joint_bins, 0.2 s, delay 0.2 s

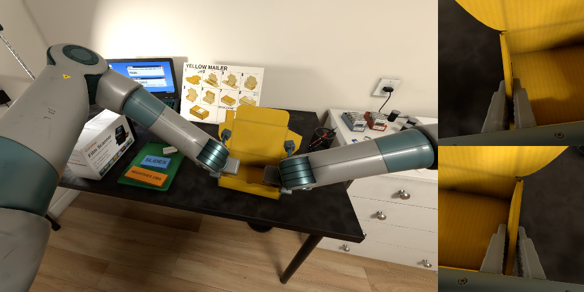R joints 97 27 -117 125 -134 78 -68, 605 -107 24, 58 -4 -82, -5 -100 1, 17. L joints 104 24 -126 123 -134 67 -69, 618 104 27, 57 -2 -82, -6 -100 -2, 8. Torso joints 564. Base. Head 12 40. Camera 137 18 558, 75 16 -64, 21 -98 0

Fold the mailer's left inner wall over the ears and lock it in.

129 128 128 130 129 129 129 48 128 128 128 128 128 128 128 8 128 128 128 128 128 128
